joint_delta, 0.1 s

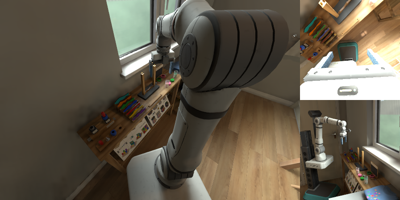R joints 11 2 99 0 79 -11, 475 -84 321, 0 0 -100, 0 -100 0, 110. Torso joints 372. Base. Camera 0 126 644, 65 -20 -73, -29 -96 0

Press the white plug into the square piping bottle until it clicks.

R500500500500500502500 B512501433
